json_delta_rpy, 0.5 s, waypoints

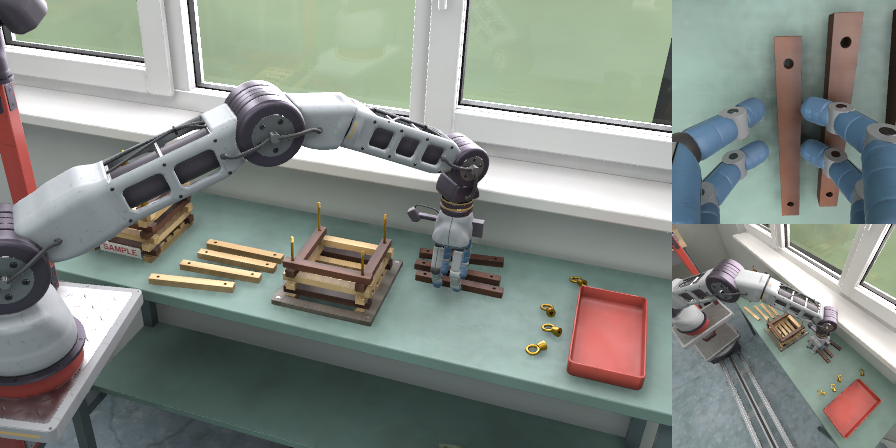R 962 390 743, 0 0 -100, 21 98 0, 25, tips 19 -21 147, 18 20 146, -18 21 147, -18 -21 146. Base. Camera 932 -828 1584, -13 85 -52, 99 16 0

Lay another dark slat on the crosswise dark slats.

{"arm": {"position": {"x": 0.3, "y": -2.2, "z": -3.7}, "rotation": {"roll": 0.0, "pitch": -0.1, "yaw": 0.0}, "index": {"index_x": 0.0, "index_y": 0.1, "index_z": 0.0}, "middle": {"middle_x": 0.0, "middle_y": -0.1, "middle_z": 0.1}, "ring": {"ring_x": 0.0, "ring_y": -0.3, "ring_z": 0.1}}, "base": {"forward": 0.2, "left": 0.0, "turn_left": 0.0}}
